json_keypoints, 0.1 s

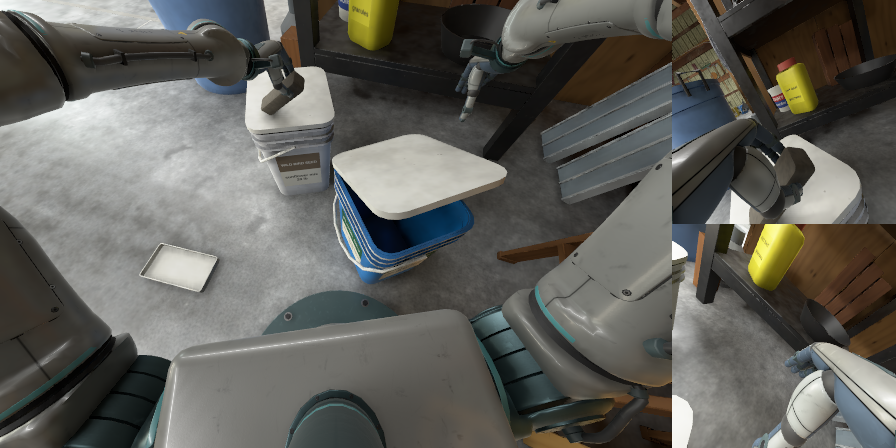R 606 -394 448, 0 1 -100, 94 -33 0, 93, tips 15 -10 122, 21 103 119, 4 105 123, -13 105 119, -28 101 98. L 704 31 468, 25 -35 -90, -92 21 -34, 34, tips 16 -22 122, 21 -71 123, 4 -71 123, -13 -69 119, -28 -66 108. Camera 114 -8 798, 47 -6 -88, -13 -99 0
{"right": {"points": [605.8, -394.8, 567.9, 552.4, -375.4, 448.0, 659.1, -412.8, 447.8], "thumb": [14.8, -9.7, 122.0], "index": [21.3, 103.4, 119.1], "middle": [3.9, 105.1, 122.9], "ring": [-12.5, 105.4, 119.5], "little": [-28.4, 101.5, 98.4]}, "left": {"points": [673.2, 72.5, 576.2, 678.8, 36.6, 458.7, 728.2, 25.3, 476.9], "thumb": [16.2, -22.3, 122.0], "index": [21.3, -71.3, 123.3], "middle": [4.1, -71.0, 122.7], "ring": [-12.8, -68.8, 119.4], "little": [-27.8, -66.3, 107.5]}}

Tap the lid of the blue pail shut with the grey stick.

{"right": {"points": [605.8, -394.9, 568.1, 552.4, -375.4, 448.2, 659.1, -412.9, 448.0]}, "left": {"points": [672.3, 68.7, 604.9, 680.1, 30.1, 489.9, 716.5, 22.7, 501.5], "thumb": [20.4, -56.7, 108.7], "index": [20.3, -49.9, 118.3], "middle": [3.9, -57.0, 117.6], "ring": [-12.5, -65.6, 118.7], "little": [-27.8, -66.2, 107.5]}}
